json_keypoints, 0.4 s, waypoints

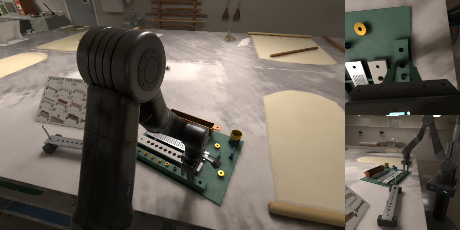R 102 -419 55, 0 0 -100, -19 98 0, 32. Base. Camera -112 -67 677, 53 -59 -61, -74 -67 0
{"arm": {"points": [102.0, -419.6, 175.0, 107.1, -444.7, 55.0, 97.1, -394.0, 55.1]}, "base": [0.0, 0.0, 0.000]}

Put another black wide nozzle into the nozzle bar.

{"arm": {"points": [101.0, -419.2, 170.5, 103.1, -428.9, 50.5, 99.2, -409.3, 50.5]}, "base": [0.1, -0.1, 0.000]}
